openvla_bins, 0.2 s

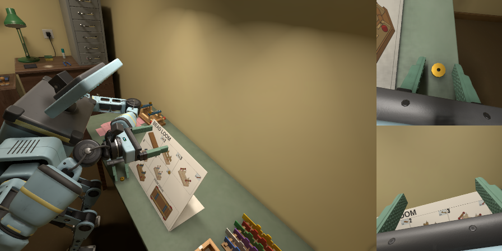R -109 43 619, 82 -17 55, 54 54 -65, 110. L -332 259 911, 22 97 -12, -90 16 -41, 44. Base. Camera 770, 11 -83 -55

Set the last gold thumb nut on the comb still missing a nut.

128 128 128 128 128 128 255 128 129 128 128 128 128 101 128 128 128
